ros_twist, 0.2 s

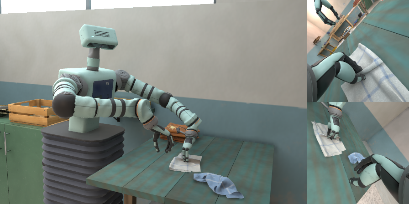R 520 -195 937, 0 0 -100, 87 49 0, 22, tips 13 22 105, 18 57 106, 3 57 105. L 551 49 813, 0 -2 -100, -12 99 -2, 0, tips 12 -27 105, 18 -38 104, 4 -41 106. Base. Camera 926 -1256 1324, -39 91 -16, 92 40 3

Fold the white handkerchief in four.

right_twist: {linear: {x: 0.000, y: 0.000, z: 0.000}, angular: {x: 0.00, y: 0.00, z: 0.00}}
right_gripper: {position: 0.023}
right_thumb: {thumb_x: 0.000, thumb_y: 0.000, thumb_z: 0.000}
right_index: {index_x: 0.000, index_y: 0.000, index_z: 0.000}
right_middle: {middle_x: 0.000, middle_y: 0.000, middle_z: 0.000}
left_twist: {linear: {x: 0.000, y: -0.002, z: 0.032}, angular: {x: 0.00, y: 0.00, z: 0.00}}
left_gripper: {position: 0.000}
left_thumb: {thumb_x: 0.000, thumb_y: 0.000, thumb_z: 0.000}
left_index: {index_x: 0.000, index_y: 0.000, index_z: 0.000}
left_middle: {middle_x: 0.000, middle_y: 0.000, middle_z: 0.000}
cmd_vel: {linear: {x: 0.000, y: 0.000}, angular: {z: 0.00}}
